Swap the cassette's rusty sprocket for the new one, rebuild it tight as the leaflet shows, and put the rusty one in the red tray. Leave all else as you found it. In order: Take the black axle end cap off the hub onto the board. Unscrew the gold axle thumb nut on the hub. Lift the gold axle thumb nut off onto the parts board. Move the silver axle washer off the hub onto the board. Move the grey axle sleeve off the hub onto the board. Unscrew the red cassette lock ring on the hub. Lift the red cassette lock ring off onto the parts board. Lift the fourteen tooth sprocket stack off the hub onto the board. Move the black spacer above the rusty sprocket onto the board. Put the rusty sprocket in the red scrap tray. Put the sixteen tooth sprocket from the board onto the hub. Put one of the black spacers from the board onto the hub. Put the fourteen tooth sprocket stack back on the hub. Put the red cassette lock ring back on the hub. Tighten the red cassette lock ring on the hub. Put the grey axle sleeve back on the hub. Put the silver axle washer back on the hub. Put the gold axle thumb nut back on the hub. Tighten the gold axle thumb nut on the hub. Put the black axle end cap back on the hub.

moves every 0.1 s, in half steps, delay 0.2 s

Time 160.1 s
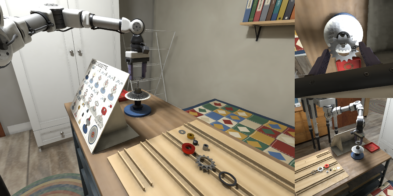C522 R489542435501600499425500434067e399476434

hold
R500516500
R503532499
R501540498500498500500
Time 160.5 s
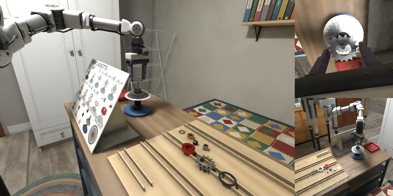C522 R489543435501600499424500435067e399477434

R501538498
R500530500
R500522500
hold
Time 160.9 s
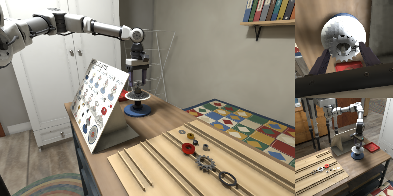C522 R489551435501600499425500434067e400480435

R500504500
hold
hold
R500502500
R500506500
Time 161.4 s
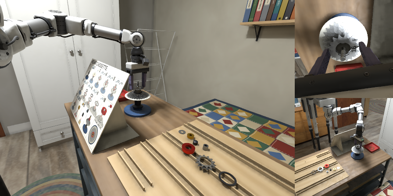C522 R489554435501600499425500434067e400481435

R500508500
R500510500
R500510500
R500510500
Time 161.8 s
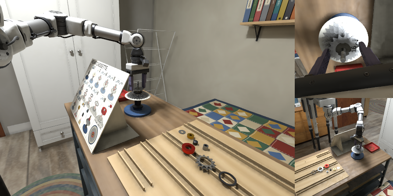C522 R489555435501600499425500434067e400482435

R500512500
R498512499
R498510499
R500510500
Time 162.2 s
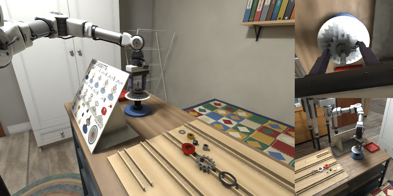C522 R489557435501600499425500434067e400483436

R501510498
hold
R500500500
hold
hold
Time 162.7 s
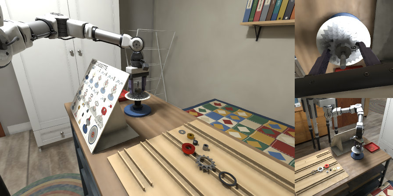C522 R489559435501600499425500434067e400484436

hold
hold
hold
R501500498500500500514
R501500498500500500511
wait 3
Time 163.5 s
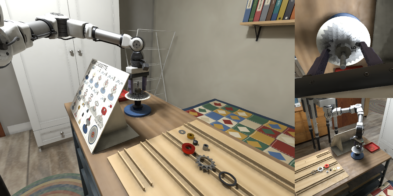C522 R489559435501600499425500434080e400484436

hold
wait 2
R499476502
R499448502
R500420500
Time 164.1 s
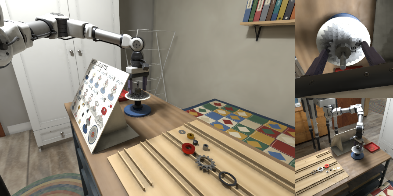C522 R489558435501600499425500434078e400484436

R503408495499500502476
R519422469
R538446441500502500500
R551474422
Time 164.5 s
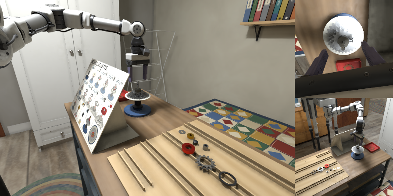C522 R490541434501600499425500434078e399476434

R556492413500504500500
R557504410
R557510410500502500500
R557512410500502500500e574508483
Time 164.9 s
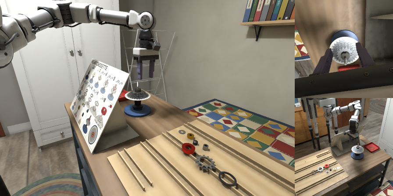C522 R501536417500600499423500436054e410471431

R556510412
R556510412500502500500
R557510410500504500500
R557510410
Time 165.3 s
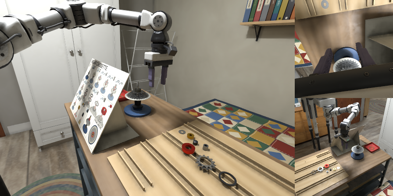C522 R513538397500600499423499436054e426472427

R556510412499502497500
R556510412499502497500
R556510412500504500500
R557510410
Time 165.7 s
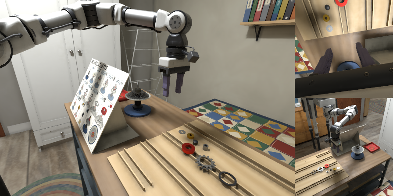C522 R526541378500600499421500438054e443473419

R557512410500502500500
R556512412501502498500
R556510412501504498500
R556512412
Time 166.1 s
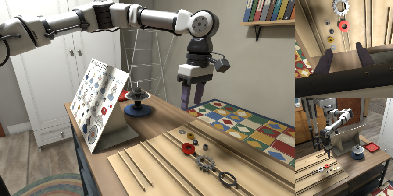C522 R538543358500600499420499440054e460475407

R556518412
R554534417498502499500
R548550425501504498500
R538572441501504498500
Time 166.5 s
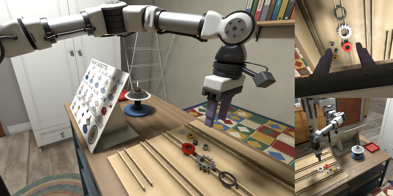C522 R550546339500600499419499441054e473480390

R527586455
R517586477
R507576490499502497500
R503558497
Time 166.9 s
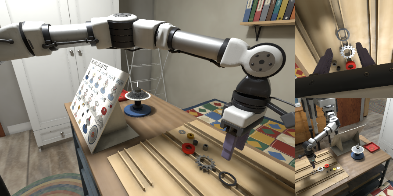C522 R558562327500600499418499443054e482490376

R499542497500502500500
R500522500
hold
hold
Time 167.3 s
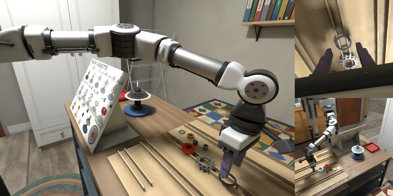C522 R558574326500600499417499444054e483497374

hold
hold
R500518500500498500500
R501534498
R501538498
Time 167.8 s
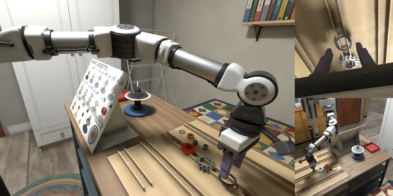C522 R559574326500600499417500444054e483497374

R500530500
R500516500
hold
hold
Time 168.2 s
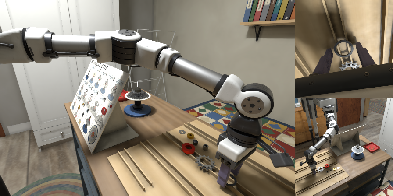C522 R559581326500600499418500443054e484501372

hold
R500502500
hold
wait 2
R500500500500500500460
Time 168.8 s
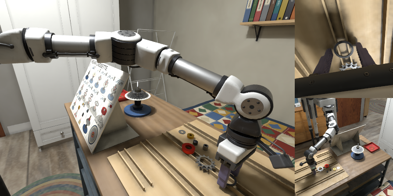C522 R559582326500600499418500443054e484502372

R500500500500500500460
R500500500500500500460
hold
R500500500500500500460
R500500500500500500490
R500500500500500500490
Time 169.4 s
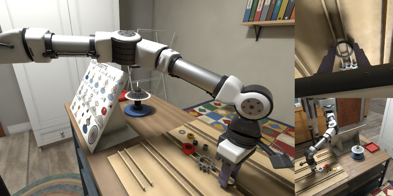C522 R559582326500600499418500443042e484502372

R500500500500500500490
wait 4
R500474500
R499444502
R499416502
R497404505
R490398517
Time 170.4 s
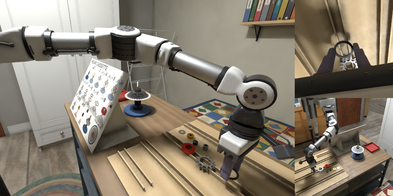C522 R559574326500600499418500443042e483498373

R478404534
R466420555e466456564
R456440572
R448460584
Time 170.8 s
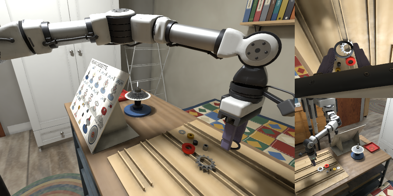C522 R555553332501600499418500443042e480486379

R443476590
R442484592
R442488592
R442490592
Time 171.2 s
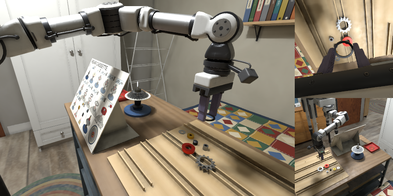C522 R544545350501600499418500443042e469479396

R442488592
R442486592
R440488591
R440488591
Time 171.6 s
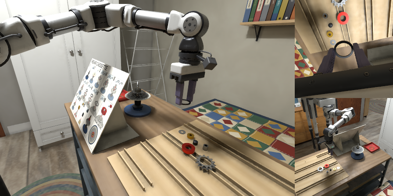C522 R531542370501600499418500443042e454475412

R442488592e419498546
R442488592
R442488592
R442488592500500500500
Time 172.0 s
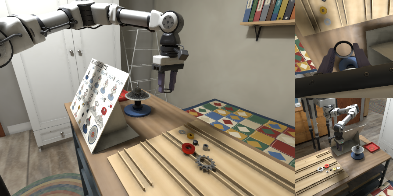C522 R518540390501600499418500443042e437473423

R443488590
R443488590
R442490592499500502500
R442492592
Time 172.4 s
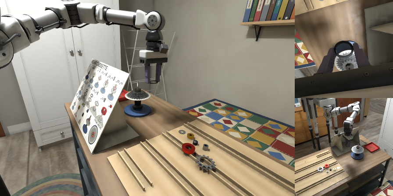C522 R506537409501600499418500443042e420472429

R444498588
R449512576e447516511
R461524561e460522510
R480532535
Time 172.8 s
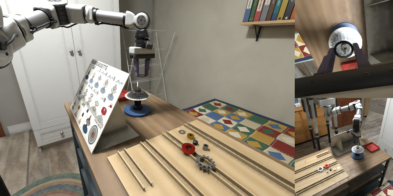C522 R493536429500600499418500443042e405472432

R493534510
R500522500
hold
hold
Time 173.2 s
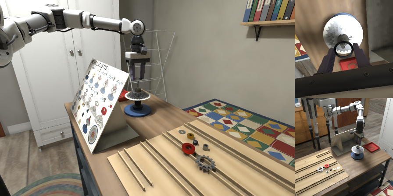C522 R489542435500600499418499443042e399476434

hold
R501516498
R501532498
R501540498
R500538500
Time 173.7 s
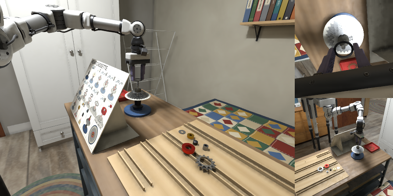C522 R489544435500600499418500443042e400477434

R500530500
R500522500
hold
hold
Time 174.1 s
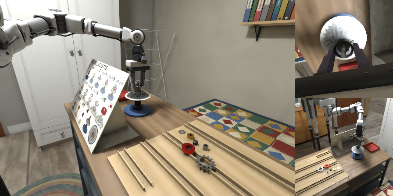C522 R489552435500600499418499443042e400481435

R500500500
hold
hold
R500504500
R500508500
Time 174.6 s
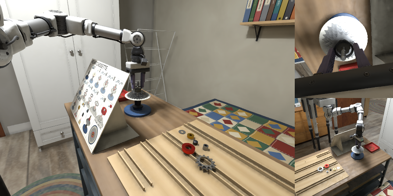C522 R489553435500600499418499443042e400481435

R500510500
R501510498
R501510498
R500510500
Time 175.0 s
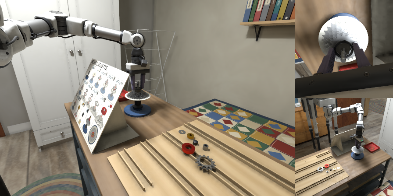C522 R489555435500600499418499443042e400482435

R500512500
R501512498
R500510500
R498510499
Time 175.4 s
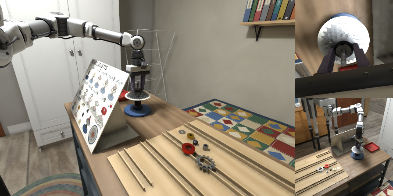C522 R490557435500600499418500443042e401483436

hold
hold
R500500500
hold
hold
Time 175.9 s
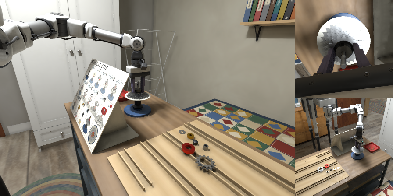C522 R490558435500600499418500443042e401484436

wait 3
R498500499500500500514
R498500499500500500509
hold
hold
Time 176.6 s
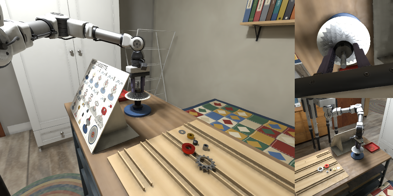C522 R489558435500600499418500443043e401484436

hold
hold
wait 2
R502476501
R502446501
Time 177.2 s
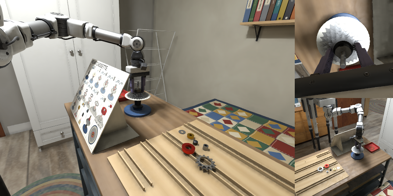C522 R489558435500600499418500443051e401484436

R500418500
R503406493500500500522
R523424464
R543454432
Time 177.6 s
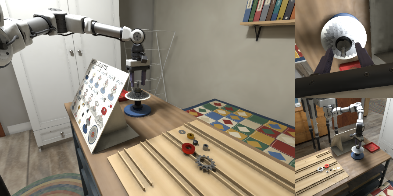C522 R490548435500600499418500443051e400479435

R556484413
R557502410
R558510408
R558512408
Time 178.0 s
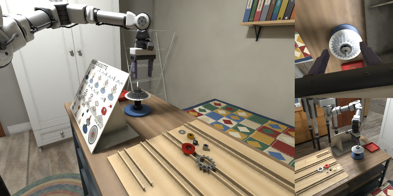C522 R497537422500600499418500443073e408472432

R558514408e575508482
R555516409e576510478
R555516409e576510474
R558514408
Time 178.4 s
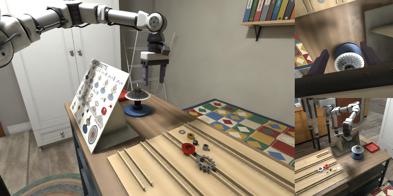C522 R510539403500600499418499443073e424472428

R558514408
R558514408
R557514410
R558514408
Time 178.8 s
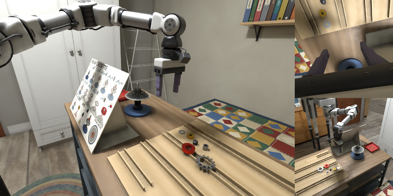C522 R522542383500600499418499443073e441474421

R557516410
R557518410
R554528412
R549544417
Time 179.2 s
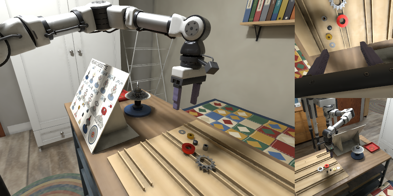C522 R535545363500600499418499443073e458476409

R543566432
R532582449
R519586469
R509578485
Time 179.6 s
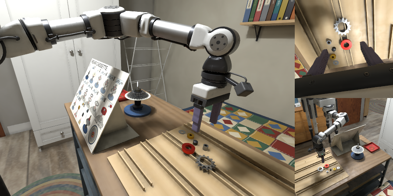C522 R546555345500600499418499443073e471483395

R503560495
R501542498
R499522502
hold
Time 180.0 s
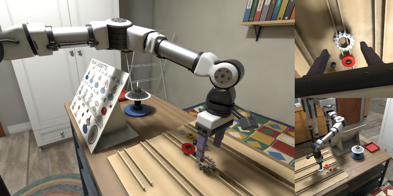C522 R548571341500600499418499443073e476492390

hold
hold
R500518500501502498500
R498536499
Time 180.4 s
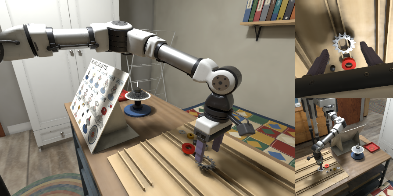C522 R548574341500600499418499443073e476494390

R498540499500502500500
R500532500
R500518500
hold
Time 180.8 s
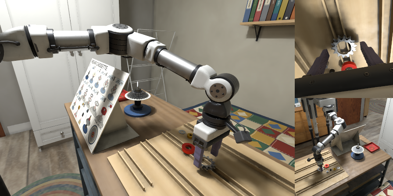C522 R548580341501600499417500444073e476497390

hold
R500500500500500500460
R500500500500500500460
R500500500500500500460
hold
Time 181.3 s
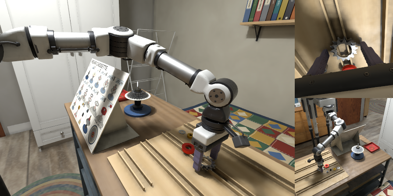C522 R548582341501600499417500444073e476498390

R500500500500500500460
R500500500500500500490
R500500500500500500490
R500500500500500500490
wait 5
R500476500
R500448500
